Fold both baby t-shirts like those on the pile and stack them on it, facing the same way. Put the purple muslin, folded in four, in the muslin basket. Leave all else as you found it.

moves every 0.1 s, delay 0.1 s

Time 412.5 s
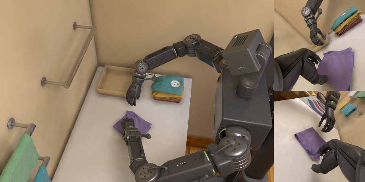C548 R503811504503600504454505411035t513516604i517564606m504564605r490565602l477566592e578743543 L497811458494596528522529407045t513490604i517433605m503432605r489432602l477430592e521749355

R491494473500505500500 L501477458495491498500
R491495472500505501500 L501478456495492498500
R491495472500505501500 L501480455494492498500
R491496473500505501500 L501482456494492498500
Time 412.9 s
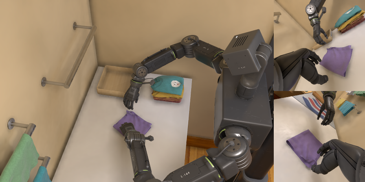C548 R500809495503600504449505414037t512515604i517564606m504564605r490565602l477566592e574744541 L497803444493597522533523408045t513490604i517433605m503432605r489432602l477430592e525746341

R491497475500505500500 L502485458495492498500
R492499476500505500500e485499491 L502488461495494498500
R492499478500505500500 L501489464496495498500
R493500479501505500500 L501491466497496498500
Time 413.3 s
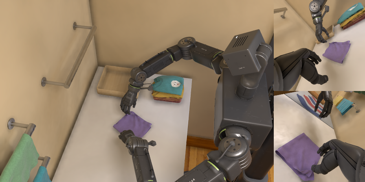C548 R497808486503600504444505418037t512514604i517564606m504564605r490565602l477566592e569744538 L497798429493599515542517411045t513490604i517433605m503432605r489432602l477430592e530741330

R493500479501505500500 L501491468497497498500
R494500481501504500500 L502493470497497498500
R494500482500504500500 L501494471497497498500
R495501484500504500500 L501495473497498499500
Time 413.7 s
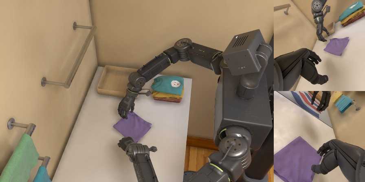C548 R494809479504600505439506421037t512514604i517564606m504564605r490565602l477566592e565744534 L497795418494599511546513412045t513490604i517433605m503432605r489432602l477430592e534737322

R495501484500504500500 L501496475497498499500
R496501486500503500500 L501497477498498499500
R497501488500502500500 L501498481498498499500
R498501492 L501498487
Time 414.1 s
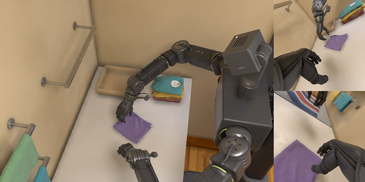C548 R492809474505600505436506424037t512514604i517564606m504564605r490565602l477566592e562745532 L497794409495600508548510413045t513490604i517433605m503432605r489432602l477430592e539734317

R500500496500501500500 Le501495498
hold
hold
hold
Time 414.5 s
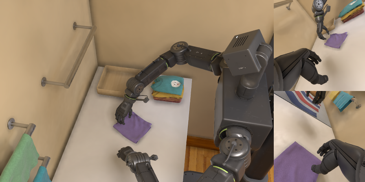C548 R491809472505600505435507424037t512514604i517564606m504564605r490565602l477566592e562745531 L497794406496600507549509413045t513490604i517433605m503432605r489432602l477430592e539733316

hold
hold
R501500500
R501500501 L501500501
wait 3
R501504496t500502500i500496500m500497500r500497500l500497500
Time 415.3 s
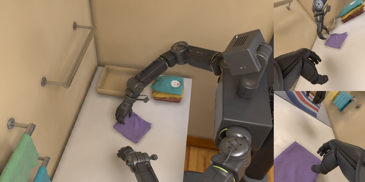C548 R491810472505600505435507424037t512514604i517564606m504564605r490565602l477566592e562746531 L497794406496600507549508413045t513490604i517433605m503432605r489432602l477430592e539733317

R500509492501499500500t500503500i500497500m500499500r500496500
R500513489501498500500t501508499i500495499m500498500r500497500
R499515488t500501500i500499500
R499516487500498501500t500505499i500497499m500498499
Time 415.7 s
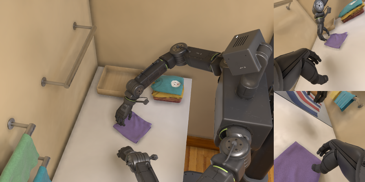C548 R491813470505600505436507423029t513519604i517560605m504562605r490561602l477563592e560748528 L497794406496600507549508413045t513490604i517433605m503432605r489432602l477430592e539733317

R499516488500498501500t500498500i500501500m500499500
R499516489500497501500
R500517492501497500500t500498501
R501516494
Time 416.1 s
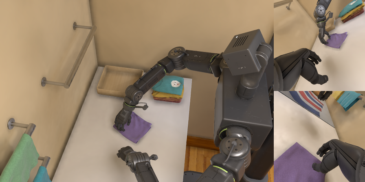C548 R490819466504600506438507422029t513519604i517560605m504561605r490561602l477563592e558751524 L497794406496600507549508413045t513490604i517433605m503432605r489432602l477430592e539733317

R501514496
R501513497
R501512498
R501511499
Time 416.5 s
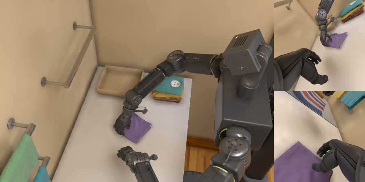C548 R490824464505600506439508421030t513518605i517560605m504561605r490561602l477563592e558754522 L497794406496600507549508413045t513490604i517433605m503432605r489432602l477430592e539733317

R501509499
R501507499
R501506500
hold
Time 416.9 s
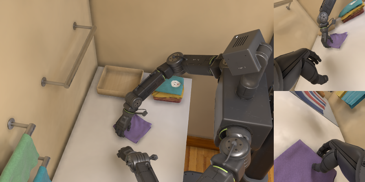C548 R490828464504600506439508421030t513518605i517560605m504561605r490561602l477563592e557755521 L497794406496600507549508413045t513490604i517433605m503432605r489432602l477430592e539733317

hold
hold
R501501500497500502500t500506500i500496500m500495500r500495500l500495500
R501502501495500503500e503502503
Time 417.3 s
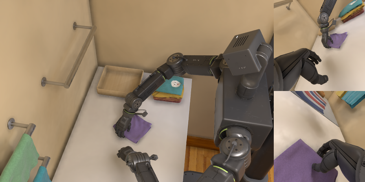C548 R490828464504600505439507421027t513519605i517560605m504560605r490560602l477562592e558756521 L497794406496600507549508413045t513490604i517433605m503432605r489432602l477430592e539733317

R502502501496500503500t500506500i500496500m500495500r500495500l500495500
R502501501t500505500i500496500m500495500r500495500l500495500
Rt500505500i500496500m500495500r500495500l500495500
Rt500506499i500496500m500494499r500495500l500495500
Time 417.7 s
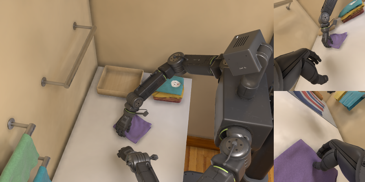C548 R490828464501600502439502421018t513524605i517555605m504554606r490553602l476555592e559756522 L498794406496600507549508413045t513490604i517433605m503432605r489432602l477430592e539733317

Rt500507499i500496500m500494499r500495500l501495500
Rt500507499i500496500m500495500r500495500l501495500
Rt500501499i500495500m500495500r500495500l500495500
Ri500495500m500495500r500494500l500495500
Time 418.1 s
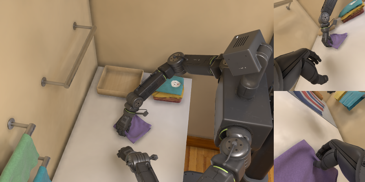C548 R490828464501600502439503421011t512526605i517551606m504549606r490547602l477549592e558756522 L497794406496600507549508413045t513490604i517433605m503432605r489432602l477430592e539733317

Ri500494500m500494500r500494500l500495500
Ri500494499m500494499r500494500l500495500
Ri500493499m500494499r500494499l500495500
Ri500494499m500494499l500496500
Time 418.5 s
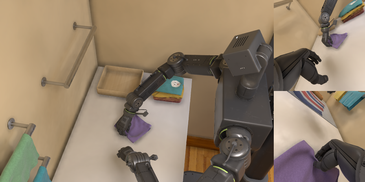C548 R490828464501600502439502421005t512525604i518544605m504542606r490540602l476543592e559756522 L497794406496600507549508413045t513490604i517433605m503432605r489432602l477430592e539733317

Ri500495499
Rt500500501i500495499
Rt501505499i500498499m500499499
Rt501510497i499496498m500497498
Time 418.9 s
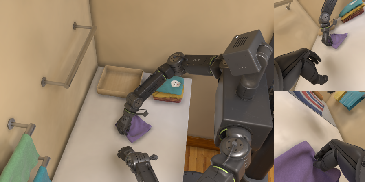C548 R490828464501600502439502421002t512525604i518540605m504540606r490538602l477540592e559756522 L497794406496600507549508413045t513490604i517433605m503432605r489432602l477430592e539733317

Rt502514496i499495498m500495498
hold
hold
Ri500495498
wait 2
Rt502518494i499492496m501494497
Rt502520494i498491496
R502500501
R502499501
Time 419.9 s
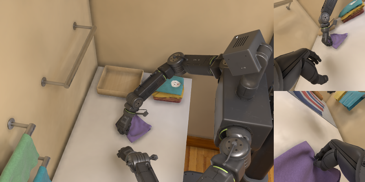C548 R490828464501600502439502421000t512527604i516539604m503540606r490538602l477540592e559756522 L497794406496600507549508413045t513490604i517433605m503432605r489432602l477430592e539733317

R501498501t503520493i500490496m501493496
R501497501
R501496501
R502494501t502521493
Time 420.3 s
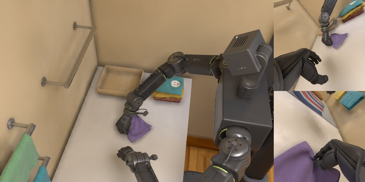C548 R490828464501600502439502421000t513527605i521538604m502540606r490538602l477540592e559755522 L497794406496600507549508413045t513490604i517433605m503432605r489432602l477430592e539733317

R502493501i496492496
R503493502
R503493502499500500500
R503493502
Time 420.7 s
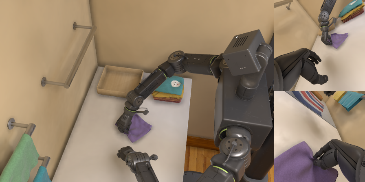C548 R491825465501600502439502421000t513528605i521538604m502539606r490538602l477540592e559754524 L497794406496600507549508413045t513490604i517433605m503432605r489432602l477430592e539733317

R502493502
R502493502i495491496
R503493502
R503493502
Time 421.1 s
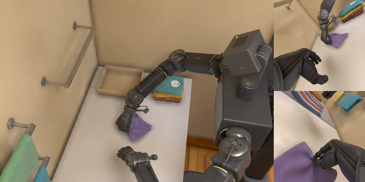C548 R491823465501600501439502421000t512529605i520539605m502539606r490538602l477540592e560753525 L497794406496600507549508413045t513490604i517433605m503432605r489432602l477430592e539733317

R503493502i496490495
R502492502
R502492502499500501500
R502492502
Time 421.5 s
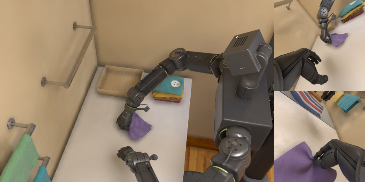C548 R492821466501600501439501421000t512529605i521539605m502539606r490538602l477540592e561752527 L497794406496600507549508413045t513490604i517433605m503432605r489432602l477430592e539733317

R503493503
R503493502
R503493502
R503493502
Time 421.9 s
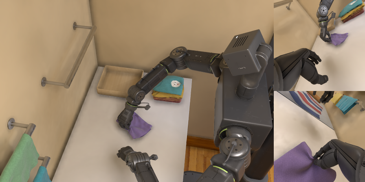C548 R492818467500600500439500421000t512529605i521539604m502539606r490538602l477540592e562751528 L497794406496600507549508413045t513490604i517433605m503432605r489432602l477430592e539733317

R502493502
R502493502
R503493502
R503493502
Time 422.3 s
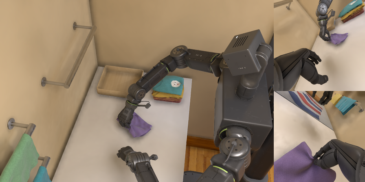C548 R493816467500600500439500421000t512529605i521539604m502539606r490538602l477540592e562750529 L497794406496600507549508413045t513490604i517433605m503432605r489432602l477430592e539733317

hold
hold
hold
hold
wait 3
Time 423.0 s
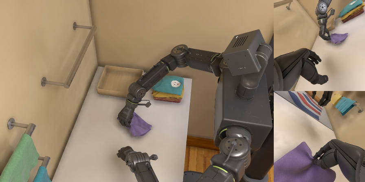C548 R493815468501600500439501421000t512529605i521539604m502539606r490538602l477540592e563750530 L497794406496600507549508413045t513490604i517433605m503432605r489432602l477430592e539733317

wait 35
R503493502500501501500
R504487504500502501500
R506481506500503500500
R506478507499503500500
R506476508499503500500
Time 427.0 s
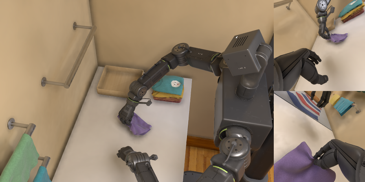C548 R494811469500600500437500422000t512530605i521539604m502539606r490538602l477540592e565747533 L497794406496600507549508413045t513490604i517433605m503432605r489432602l477430592e539733317

R506475510500504500500
R506474511500504500500
R506474511500504500500e508485511
R506474512499506500500e509485511
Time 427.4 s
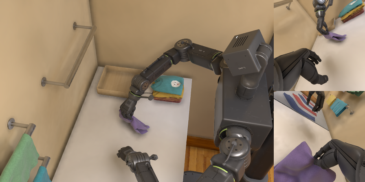C548 R496802473500600500434500425000t512530605i521539604m502539606r490538602l477540592e568743537 L497794406496600507549508413045t513490604i517433605m503432605r489432602l477430592e539733317

R505474513499509500500
R504475514499510501500
R502476515500510501500
R501478515499510501500
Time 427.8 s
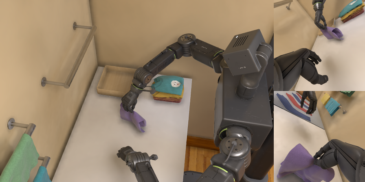C548 R497793477499600499426498433000t512530605i521539604m502539606r490538602l477540592e572738541 L497794406496600507549508413045t513490604i517433605m503432605r489432602l477430592e539733317

R500479514499510501500
R499481514499510501500
R499483513500509501500
R498485512500508501500
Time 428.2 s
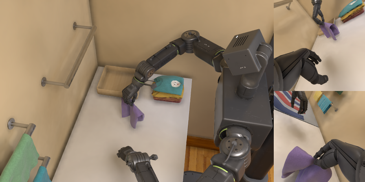C548 R497786482497600498418497442000t512530605i521539604m502539606r490538602l477540592e575736543 L497794407496600507549508413045t513490604i517433605m503432605r489432602l477430592e539733317

R499488511500506500500
R499492507499504500500
hold
hold
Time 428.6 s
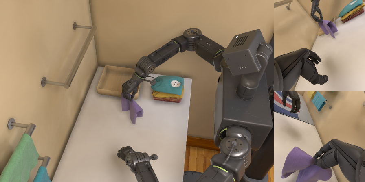C548 R496782486497600498415496448000t512530605i521539604m502539606r490538602l477540592e576734544 L497794407496600507549508413045t513490604i517433605m503432605r489432602l477430592e539733317

hold
hold
hold
hold
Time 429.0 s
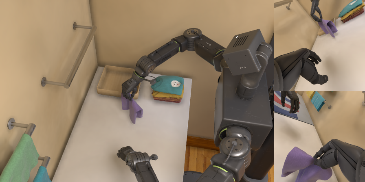C548 R496782486497600497415496448000t512530605i521539604m502539606r490538602l477540592e576734544 L497794407496600507549508413045t513490604i517433605m503432605r489432602l477430592e539733317

hold
hold
hold
hold
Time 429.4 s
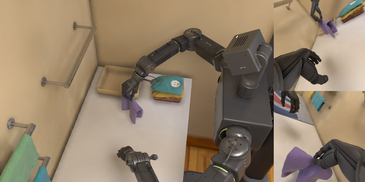C548 R496782486497600497415496448000t512530605i521539604m502539606r490538602l477540592e576734544 L497794407496600507549508413045t513490604i517433605m503432605r489432602l477430592e539733317

hold
hold
hold
hold
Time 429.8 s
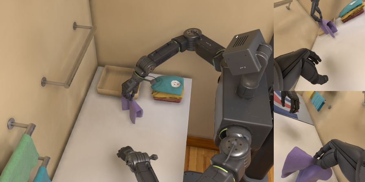C548 R496782486497600497415496448000t512530605i521539604m502539606r490538602l477540592e576734544 L497794407496600507549508413045t513490604i517433605m503432605r489432602l477430592e539733317

hold
hold
hold
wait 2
B500502500
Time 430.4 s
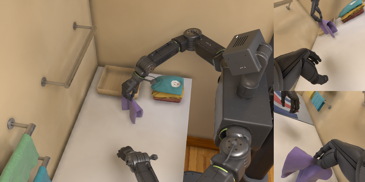C548 R496782486497600497415496448000t512530605i521539604m502539606r490538602l477540592e576734544 L497794407496600507549508413045t513490604i517433605m503432605r489432602l477430592e539733317

B500511500
B500521500
R501499496501500500500 L500500496 B500525500
B500517500
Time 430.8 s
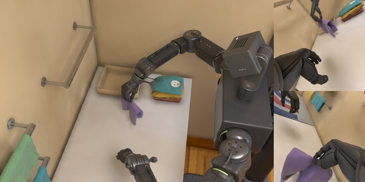C548 R494782479497600497415496448000t512530605i521539604m502539606r490538602l477540592e575734537 L496794400496600507549508413045t513490604i517433605m503432605r489432602l477430592e538733309

R501499499
hold
L503498508499500500500
hold
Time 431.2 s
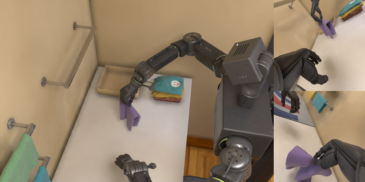C548 R494783478497600498415496448000t512530605i521539604m502539606r490538602l477540592e575734536 L496794399496600507549508413045t513490604i517433605m503432605r489432602l477430592e537733308

hold
hold
hold
L501499501
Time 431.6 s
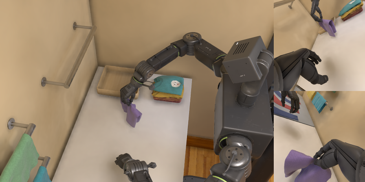C548 R494782477497600498415496448000t512530605i521539604m502539606r490538602l477540592e575734536 L496794397496600508549508413045t513490604i517433605m503432605r489432602l477430592e538733308

hold
hold
hold
hold
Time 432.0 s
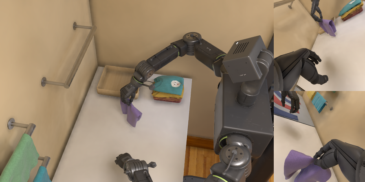C548 R494782477497600498415496448000t512530605i521539604m502539606r490538602l477540592e575734536 L496794398496600507549508413045t513490604i517433605m503432605r489432602l477430592e537733308

hold
hold
hold
hold
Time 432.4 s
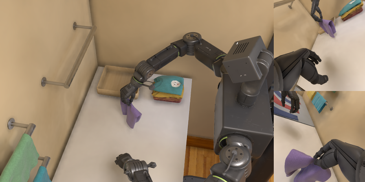C548 R494782477497600498415496448000t512530605i521539604m502539606r490538602l477540592e575734536 L496794398496600507549508413045t513490604i517433605m503432605r489432602l477430592e537733308

R501498501
R501494507500502500500 L502496499500499500500
R501488515500505501500 L502493497500498500500
R501484522500507501500 L502490496500497501500
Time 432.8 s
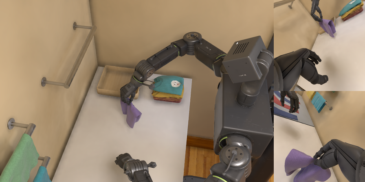C548 R494781480497600498413496450000t512530605i521539604m502539606r490538602l477540592e576734537 L496793398496600507550508414045t513490604i517433605m503432605r489432602l477430592e538732308

R502481527500508501500 L503489496501496501500
R502480530500509501500 L503487496501496501500
R502479533500510501500 L503486495501496500500
R502478535500510501500 L503485495500496500500
